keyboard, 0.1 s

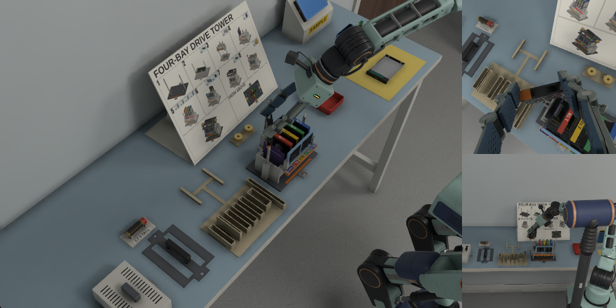R 139 983 944, -58 81 -4, -7 1 100, 59. Base. Camera 1212, 3 76 64, 100 -4 0

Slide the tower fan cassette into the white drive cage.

> d2 w12 e6 x10
